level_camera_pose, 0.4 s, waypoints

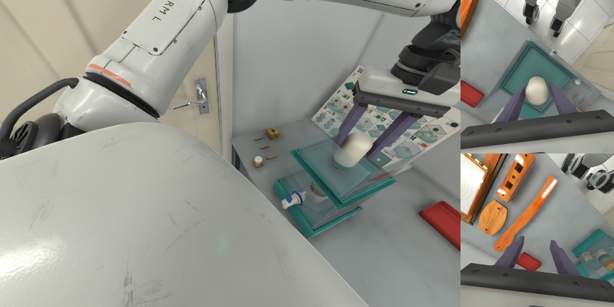R 497 310 -88, 13 98 17, -79 0 62, 67. L 291 285 268, -1 100 0, -92 -1 39, 63. Base. Head 54 49. Camera 568, 0 75 66, 100 0 0
R624578228513598517421500562067 L573571317499600500408499539063 B500500500 E500500

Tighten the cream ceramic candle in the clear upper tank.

L573571317499600500406499533057
